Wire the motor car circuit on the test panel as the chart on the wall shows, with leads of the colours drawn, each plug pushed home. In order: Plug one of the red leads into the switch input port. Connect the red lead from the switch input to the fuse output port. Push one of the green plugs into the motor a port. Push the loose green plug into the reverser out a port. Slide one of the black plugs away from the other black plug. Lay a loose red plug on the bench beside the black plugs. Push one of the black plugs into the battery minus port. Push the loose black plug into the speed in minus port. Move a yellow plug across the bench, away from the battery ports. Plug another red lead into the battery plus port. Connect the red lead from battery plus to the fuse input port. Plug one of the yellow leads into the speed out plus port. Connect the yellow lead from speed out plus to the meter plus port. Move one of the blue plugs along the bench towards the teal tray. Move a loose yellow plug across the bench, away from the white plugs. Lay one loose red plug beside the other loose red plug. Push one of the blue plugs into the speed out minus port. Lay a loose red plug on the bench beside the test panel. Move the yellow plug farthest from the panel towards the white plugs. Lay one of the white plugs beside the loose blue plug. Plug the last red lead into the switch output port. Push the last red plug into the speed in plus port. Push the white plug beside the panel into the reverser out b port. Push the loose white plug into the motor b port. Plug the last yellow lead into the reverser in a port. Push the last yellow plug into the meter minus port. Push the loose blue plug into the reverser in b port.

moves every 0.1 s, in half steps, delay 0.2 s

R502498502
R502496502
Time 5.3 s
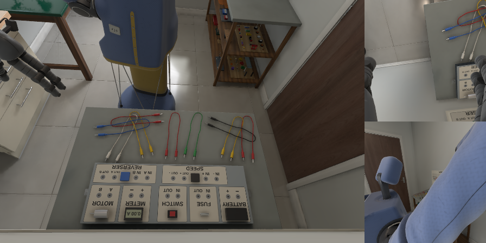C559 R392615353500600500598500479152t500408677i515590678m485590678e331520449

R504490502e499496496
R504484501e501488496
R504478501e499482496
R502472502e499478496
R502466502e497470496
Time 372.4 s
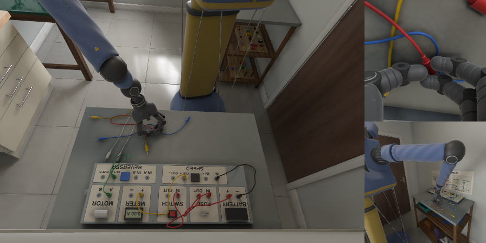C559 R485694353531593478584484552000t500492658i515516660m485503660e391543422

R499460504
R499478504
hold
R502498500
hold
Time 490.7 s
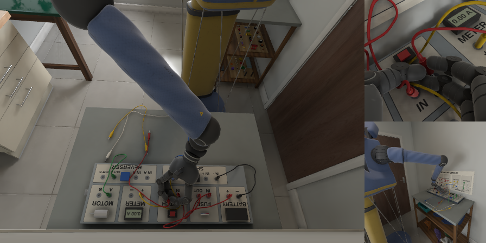C559 R505685277463567436422515561000t500490660i515511662m485502658e456551358

R499498504t500506496i500492496m500500501
R499502504
R501500506502504496500
R501498508507506491500t500507495i500491495m500499499
R499498508509508489500t500509495i500490495m500498499
R501498510510508487500t500510494i500490494m500497498
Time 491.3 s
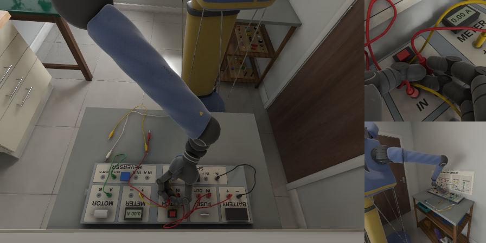C559 R504685278463569437424516563000t500489660i515511662m485502659e455551358

R502500512510508487500t500511493i500489494m500497498
R502500512510508487500i500488494m500496498
R500500514512508487500
R502500516512508485500i500488493m500497498
R502500516512508485500t500512492
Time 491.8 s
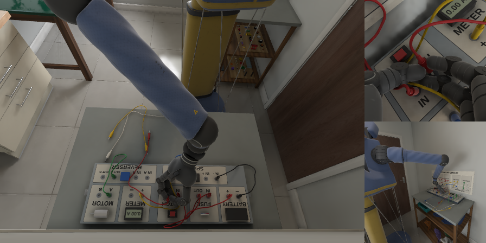C559 R504685279467578446431519570000t500489660i515510662m485501658e451549360

R502500516512508487500
R504502517512508487500
R504502517512508485500
R502502512
R503502510504502497500
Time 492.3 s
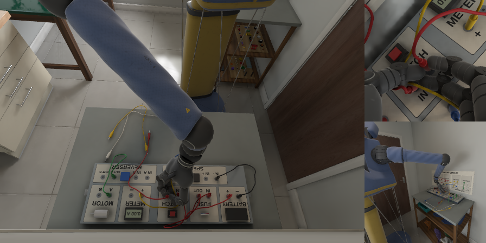C559 R504684280473585455438520576000t500488660i515511662m485501658e446548363

R503502508
hold
hold
hold
hold
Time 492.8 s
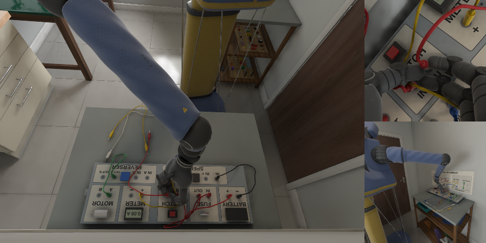C559 R504684281475588459440520578000t500488660i515512662m485501658e445548363

hold
hold
hold
R503502508502498498500
R503504510502498496500t500517488i500483490m500494496
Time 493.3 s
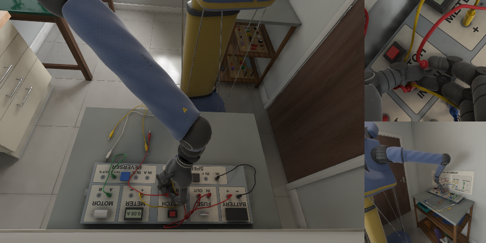C559 R504684281475588459440520578000t500488660i515512662m485501658e445548364

R503508508507498495500t500520486i500480488m500492494
R503514508513496496500m500492494
R503516506517496494500
R503516506519494492500
R501518508519494490500
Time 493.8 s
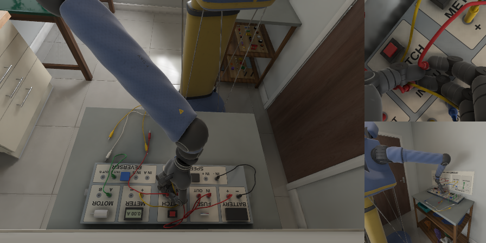C559 R504686282479590462440518578000t500488660i515512662m485500657e444548364

R501520508519494490500
R501520508515496492500
R501520508511496495500
R501520510
hold
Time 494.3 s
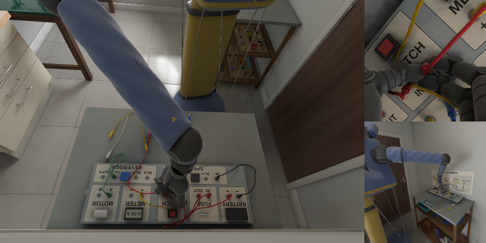C559 R504688282487596476437511577000t500489659i515513662m485499657e445548364

hold
R500512512502500498500t500516490i500483490m500496497
R502508512t500500498i500498496m500512502
R502502512t500482502i500516499m500529505
R502492512t500477504i500517500m500534505
R501476508t500474503i500522501m500533506
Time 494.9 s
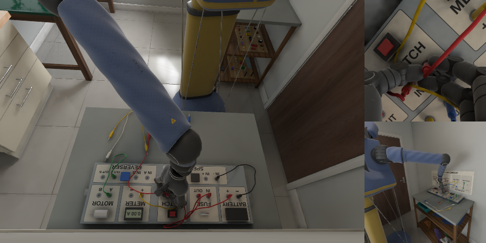C559 R504688282487597477436510576000t500489658i515513662m485501657e445549364

R501466506t500480500i500512500m500526503
R505456507t500487499i500506500m500511501
R509448509t500500499m500499500
R510440513t500506499m500495500e492468501
R512436518m500495500
